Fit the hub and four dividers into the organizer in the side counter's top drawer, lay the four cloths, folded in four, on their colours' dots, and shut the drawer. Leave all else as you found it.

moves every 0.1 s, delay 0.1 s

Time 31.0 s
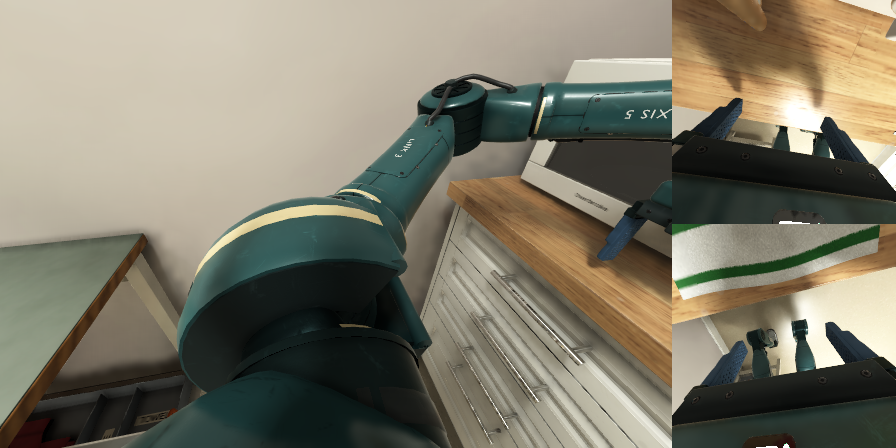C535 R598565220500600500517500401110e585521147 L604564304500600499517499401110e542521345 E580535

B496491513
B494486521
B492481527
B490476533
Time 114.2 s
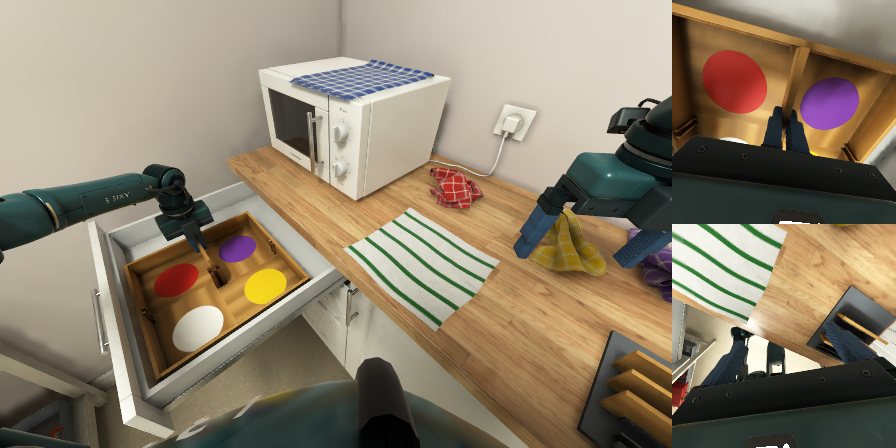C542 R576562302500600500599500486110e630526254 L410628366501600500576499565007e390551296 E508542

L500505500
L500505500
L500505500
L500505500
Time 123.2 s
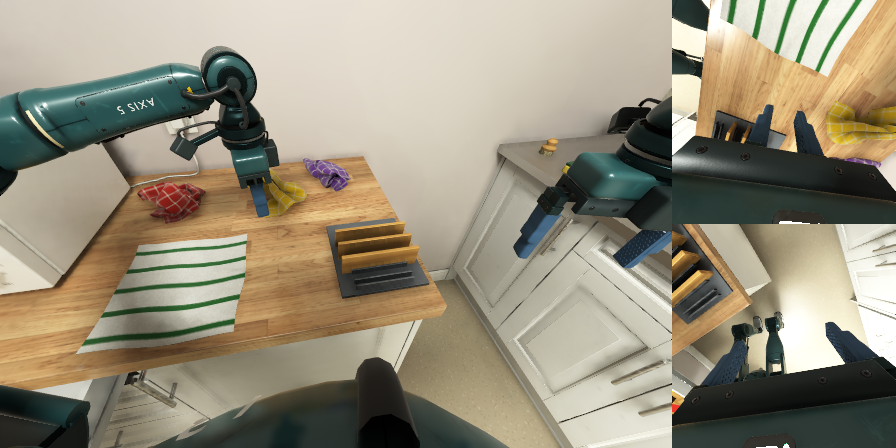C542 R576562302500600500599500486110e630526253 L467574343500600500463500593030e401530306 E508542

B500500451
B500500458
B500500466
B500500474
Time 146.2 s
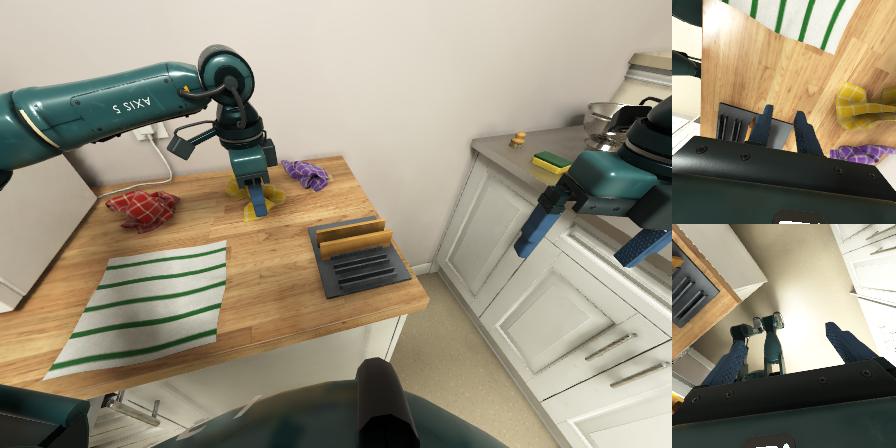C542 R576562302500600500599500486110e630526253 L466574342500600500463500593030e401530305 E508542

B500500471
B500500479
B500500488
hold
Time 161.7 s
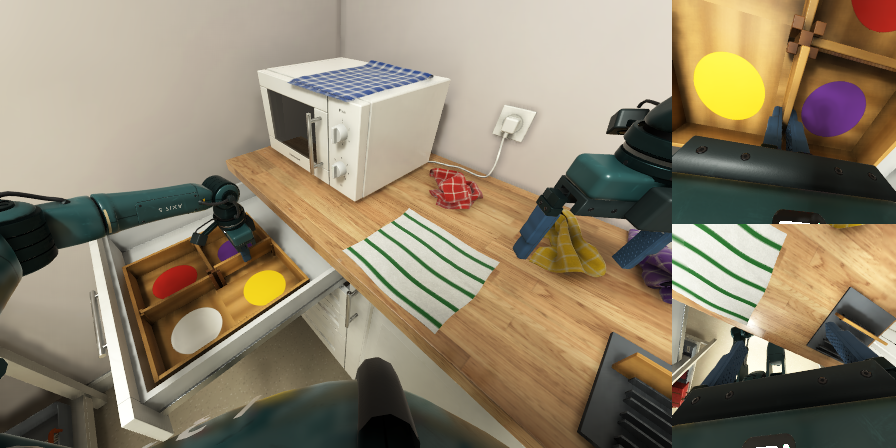C542 R576563302500600500599500486110e630526254 L440634363502600500435501576007e399555303 E508542

L500505500
L500505500
L500506500
L500506500
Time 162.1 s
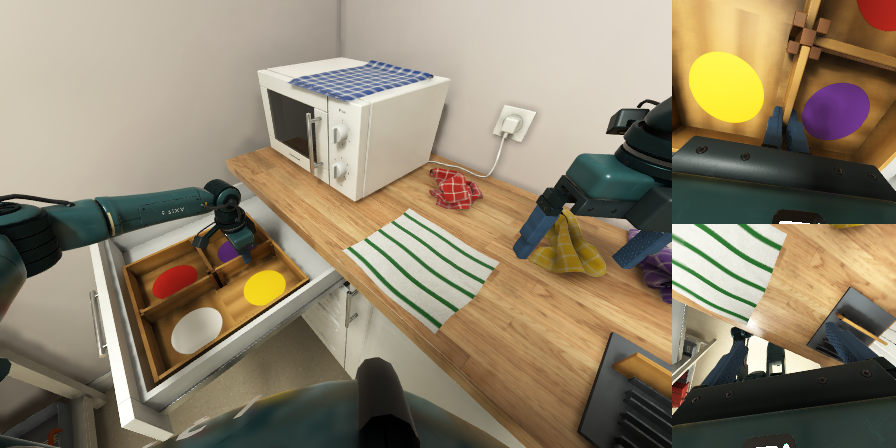C542 R576563302500600500599500486110e630526254 L440636363502600501435501576007e399556303 E508542

L500506500
L500505500
L500505500
L500507500
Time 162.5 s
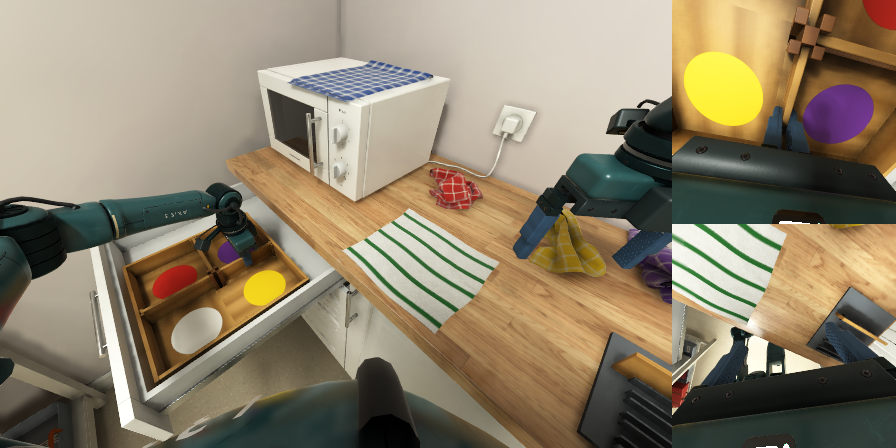C542 R576563302500600500599500486110e630526254 L440638363502600500435501576007e400557303 E508542

L500500500500500500500
hold
hold
hold
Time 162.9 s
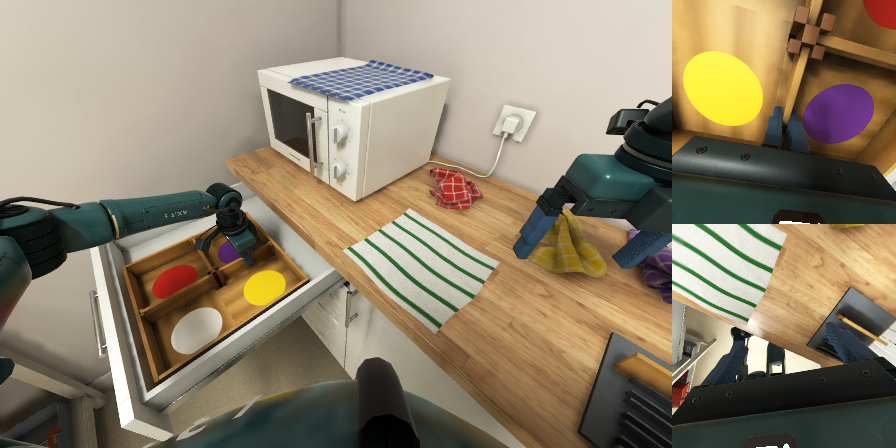C542 R576563302500600500599500486110e630526254 L440638363502600500435501576007e400557303 E508542

hold
hold
L499500499500500500523
hold
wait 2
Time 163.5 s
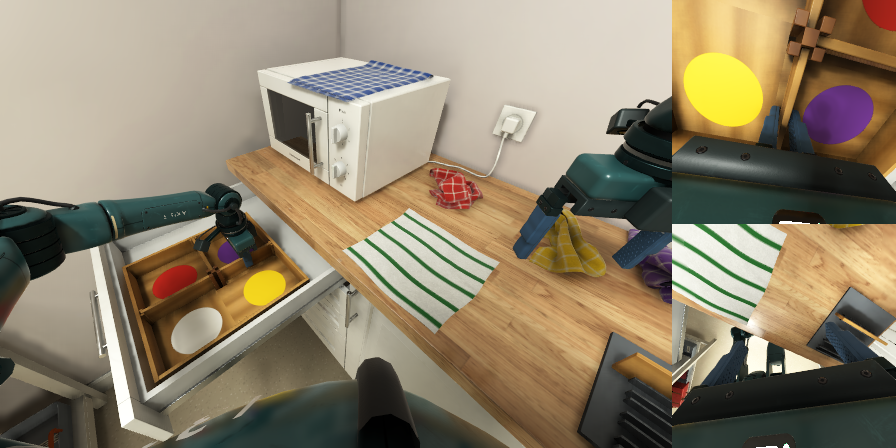C542 R576563302500600500599500486110e630526254 L440638363502600501435501576024e399557303 E508542

hold
hold
L500490500
L500479500
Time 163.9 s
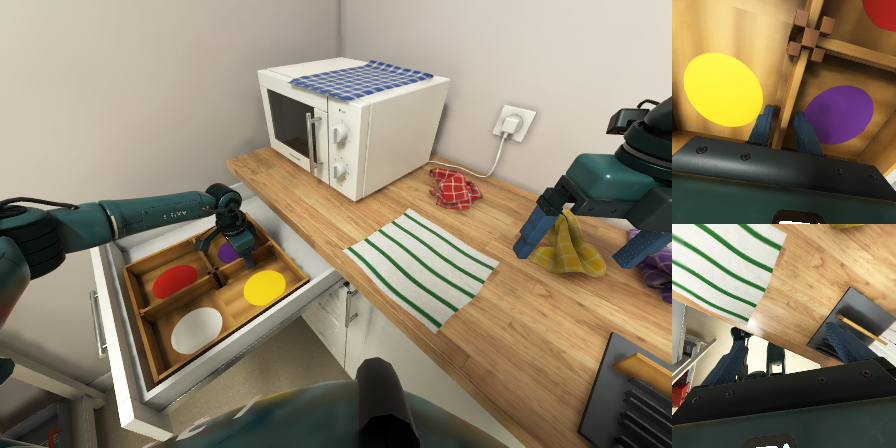C542 R576563302500600500599500486110e630526254 L440638363502600500435501576030e399557303 E508542

L500467501
L501461500
L505457497500502500500
L509458493500503500500
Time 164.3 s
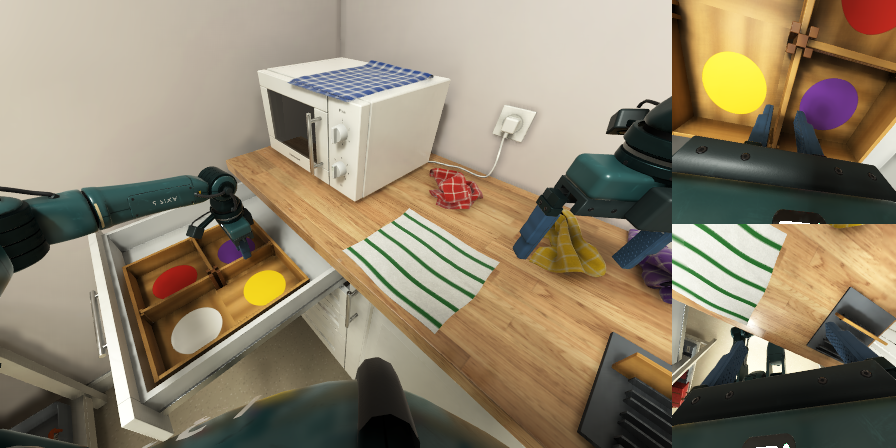C542 R576563302500600500599500486110e630526254 L440625363502600501435501576030e397552302 E508542

L513460491500504500500
L514461489499505501500
L515460488499506501500
L516460488500506501500
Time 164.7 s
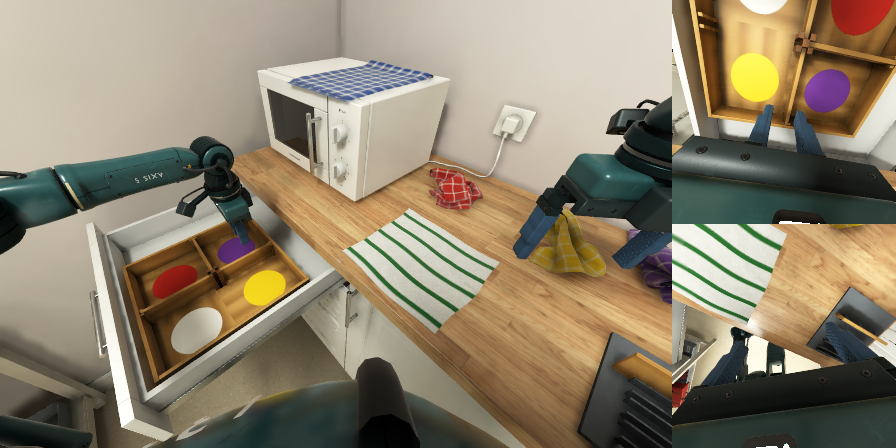C542 R576563302500600500599500486110e630526254 L445606358501600500440500580030e395544302 E508542

L516461489500506501500
L516462488499506501500e504483503
L519464486499507500500e504483503
L523468483499508500500
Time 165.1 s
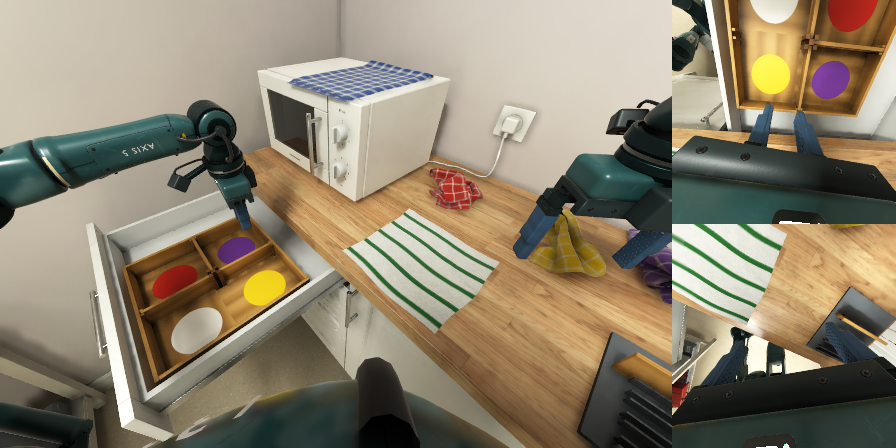C542 R576563302500600500599500486110e630527253 L451591354500600501447500585030e395540302 E508542

L526471480500509500500
L527473480500509500500
L521479485500508500500
L515486489499506500500
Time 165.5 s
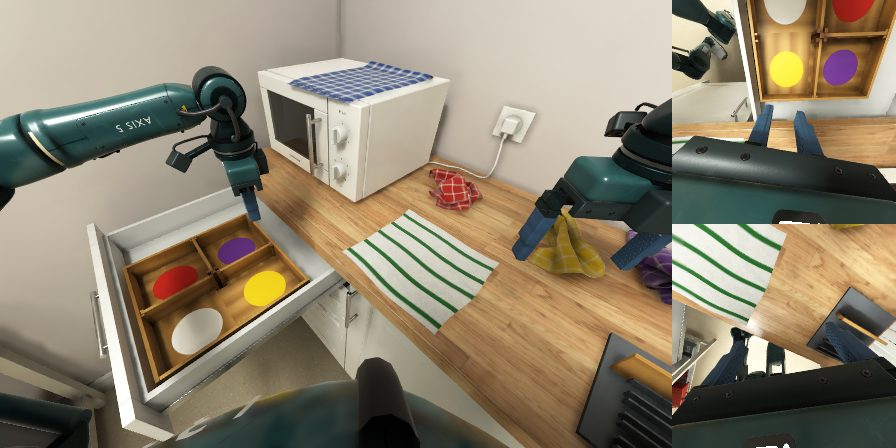C542 R576563302500600500599500486110e630527253 L462579346500600501458499591030e399535305 E508542

L507493494
hold
hold
hold
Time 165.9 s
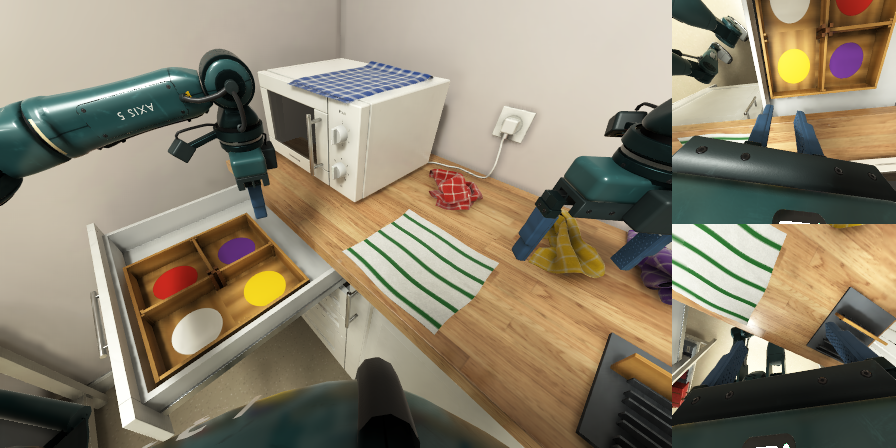C542 R576563302500600500599500486110e630527253 L466575342500600500463500593030e401533306 E508542

hold
hold
L501501501
hold
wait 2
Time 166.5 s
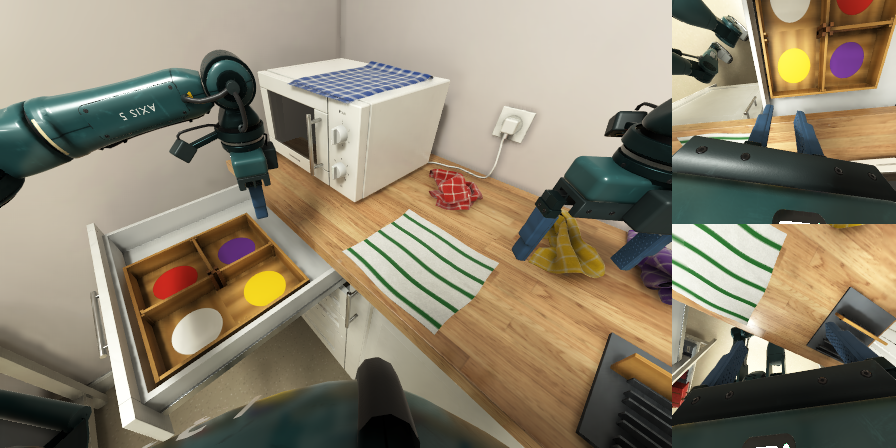C542 R576563302500600500599500486110e630527253 L466575343500600500463500593030e401533306 E508542

hold
B500500496
B500500489
B500500480
B500500471
B500500463
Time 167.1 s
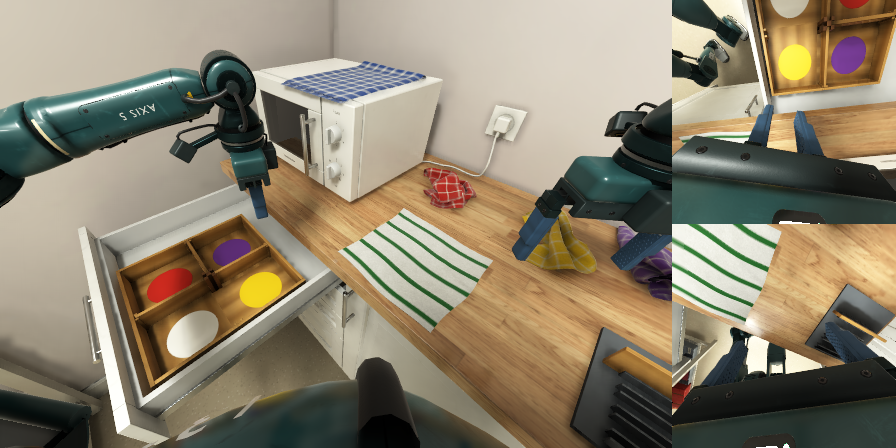C542 R576563302500600500599500486110e630527252 L466575343500600500463500593030e402533307 E508542

B500500456
B500500449
B500500443
B500500437
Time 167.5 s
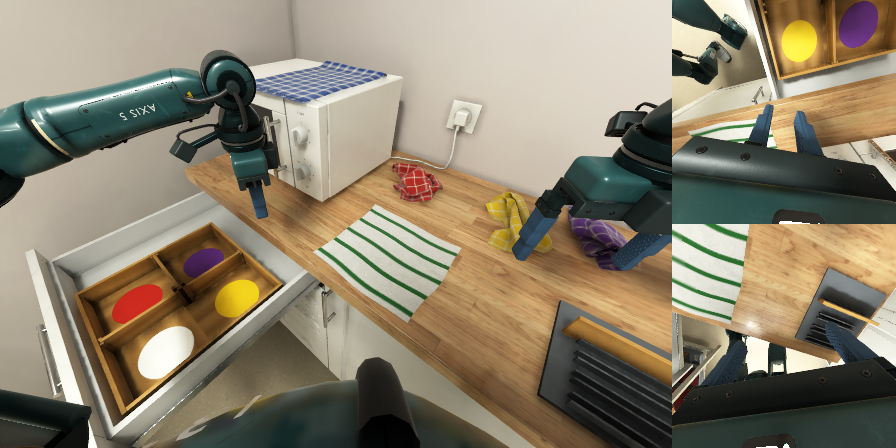C542 R576563302500600500599500486110e630527253 L466575343500600500463500593030e401533306 E508542

B500500430
B500500426
B500500423
B499500420
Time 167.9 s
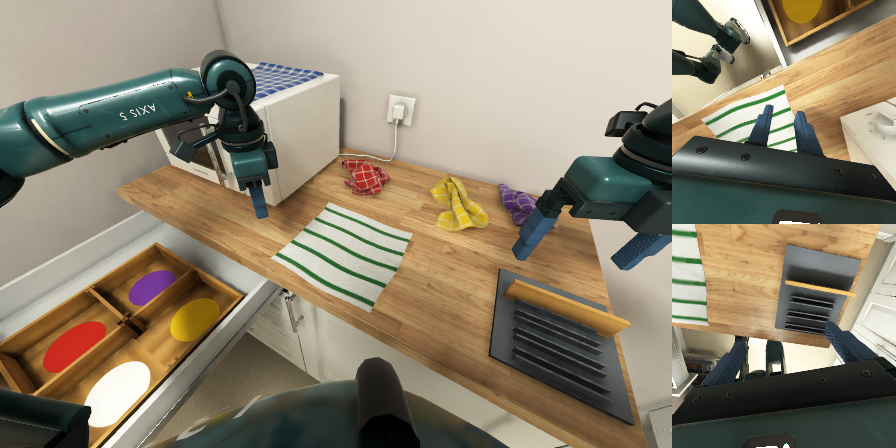C542 R576563302500600500599500486110e630527253 L466575343500600500463500593030e401533306 E508542

B499499417
B500499416
B500500416
B500500415
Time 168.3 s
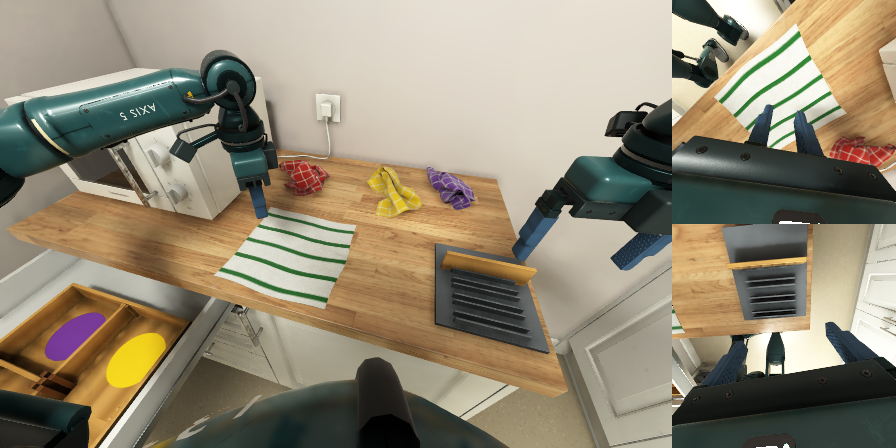C542 R576563302500600500599500486110e630527253 L466575343500600500463500593030e401533306 E508542

B500500417
B500500419
B500500423
B500500425
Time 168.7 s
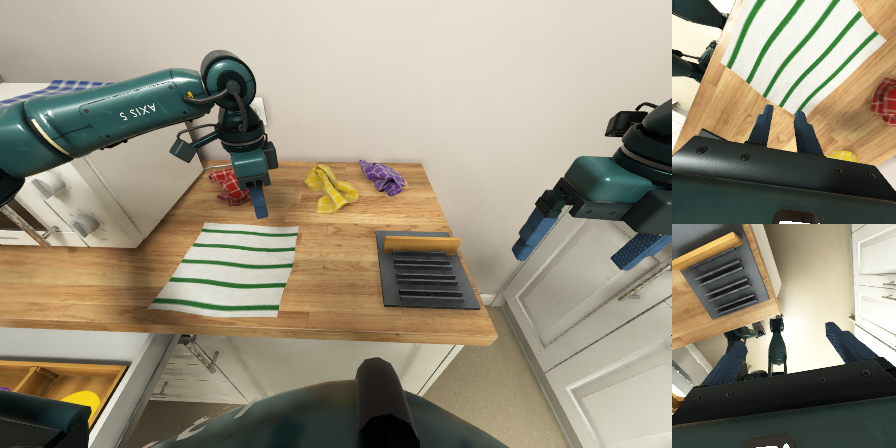C542 R576563302500600500599500486110e630527250 L466575343500600500463500593030e403533309 E508542

B500500429
B500500434
B500500441
B499500448
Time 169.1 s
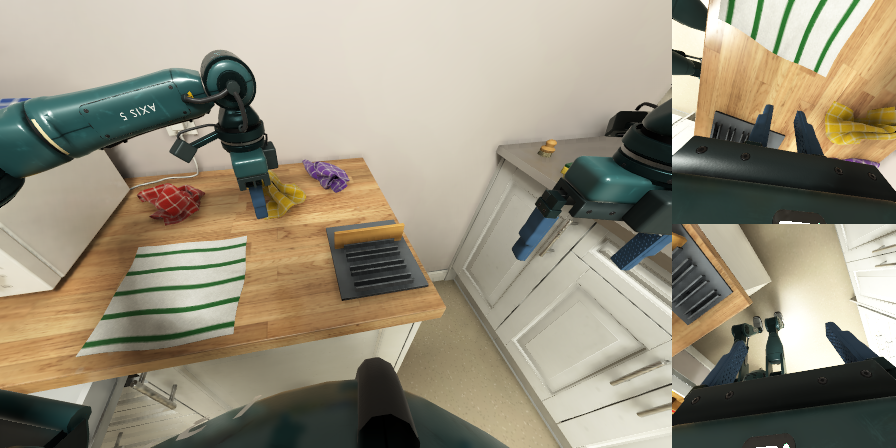C542 R576563302500600500599500486110e630527251 L466575343500600500463500593030e403533308 E508542

B499500455
B500500462
B500500470
B500500478
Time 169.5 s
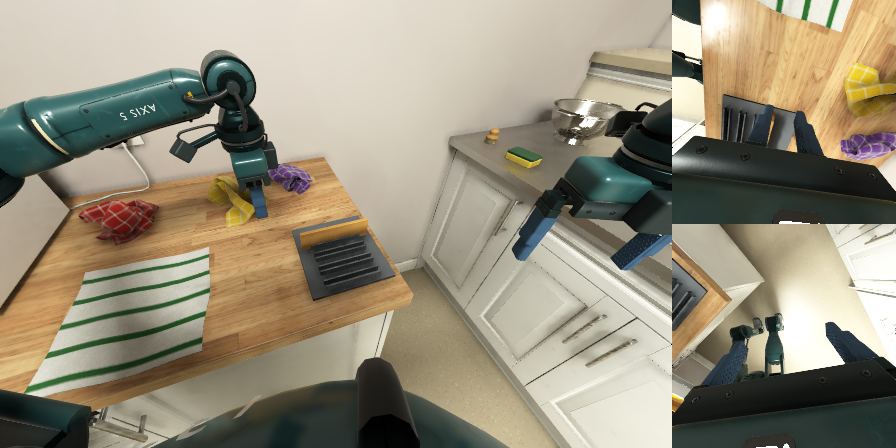C542 R576563302500600500599500486110e630527252 L466575343500600500463500593030e402533307 E508542

B500500486
hold
hold
hold
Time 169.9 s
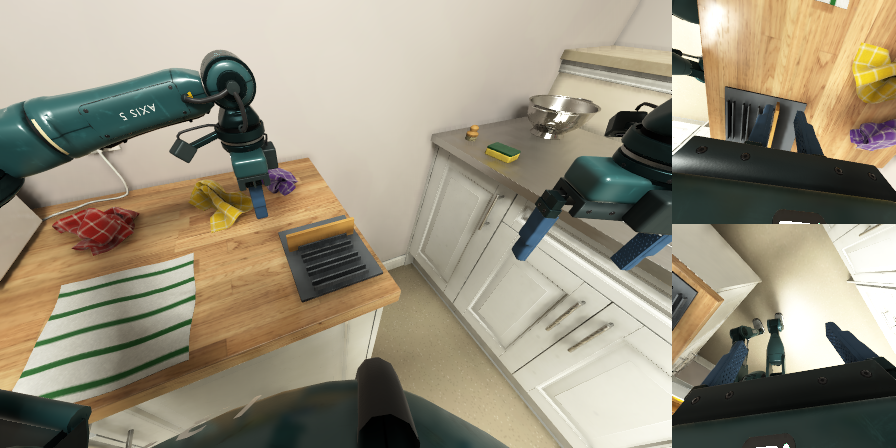C542 R576563302500600500599500486110e630527253 L466575343500600500463500593030e401533306 E508542

hold
hold
L508503503
L517506506
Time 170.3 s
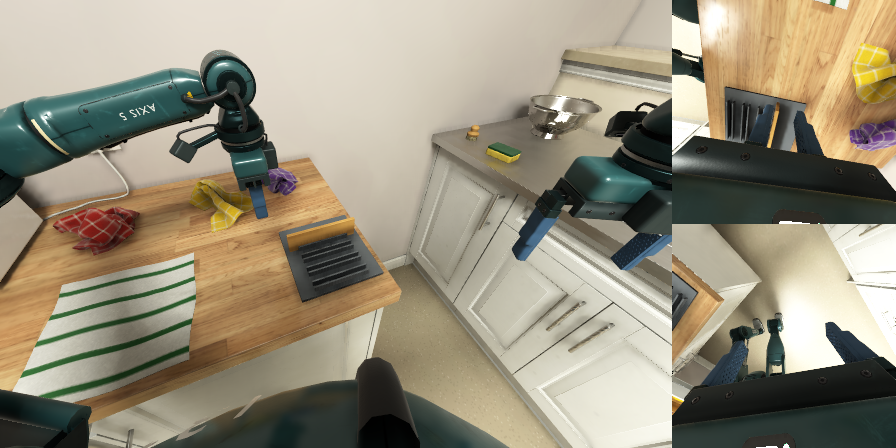C542 R576563302500600500599500486110e630527254 L467575343500600500463500593030e402533307 E508542

L526509509
L532511512500499500500
L535512513
L535513513
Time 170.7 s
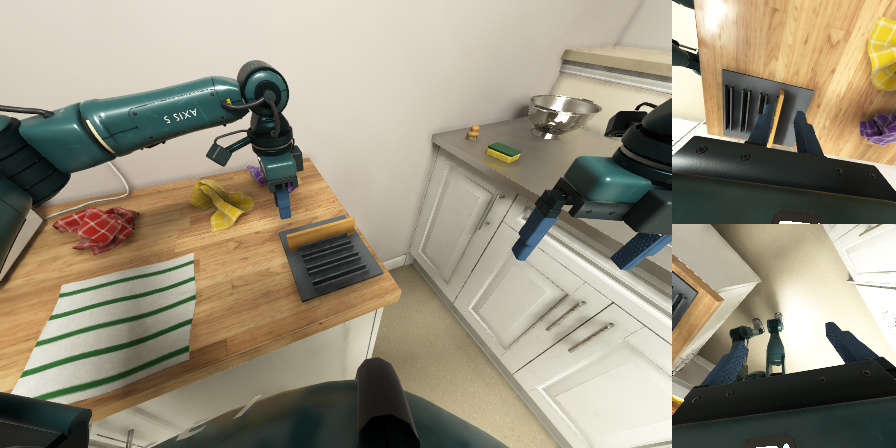C542 R576563302500600500599500486110e630527253 L479580348500600499462501592030e413534313 E508542

L534516511
L531519510
L523517508
L515512505
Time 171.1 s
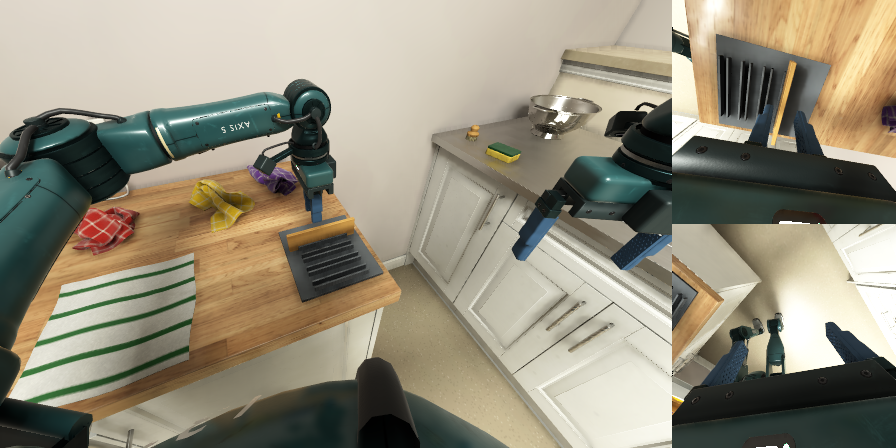C542 R576563302500600500599500486110e630527253 L492587352499600499462500592030e425537318 E508542

L507506502
hold
L500500500
L500500500
L500501500
L500505500
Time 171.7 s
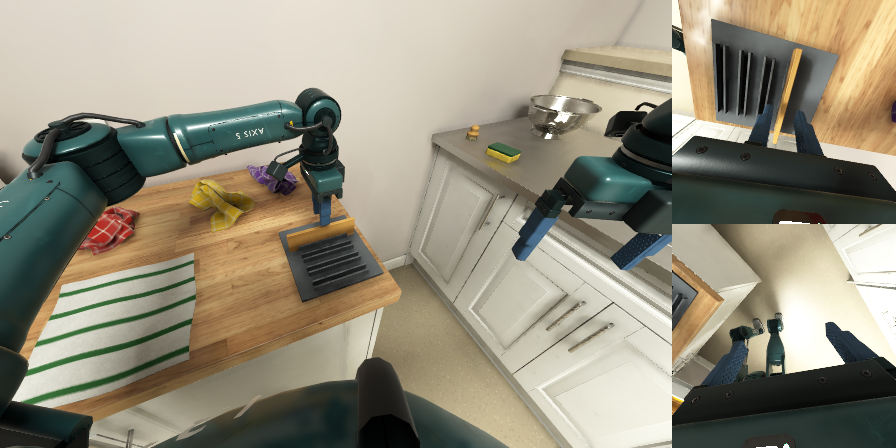C542 R576563302500600500599500486110e630527253 L494589353500600500462500592030e427538318 E508542

L500510501
L500515501
L501518500500501500497
L501521500
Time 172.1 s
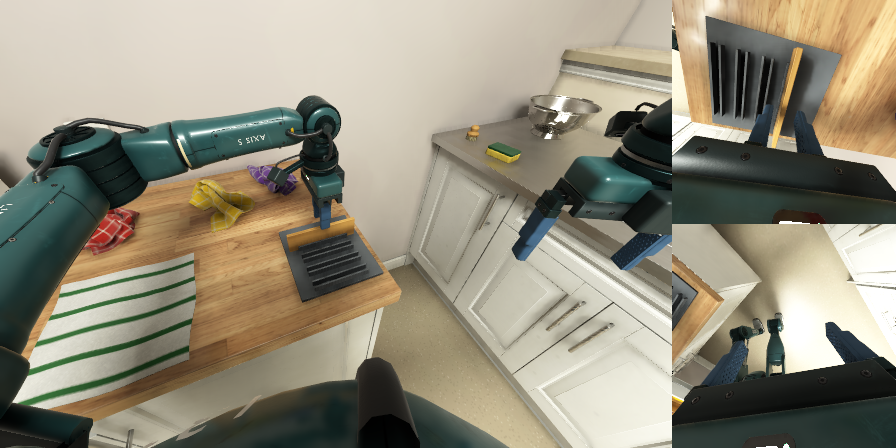C542 R576563302500600500599500486110e630527253 L494593353500600500462500592030e427541318 E508542

L500520500
L500516500
L500511500
hold
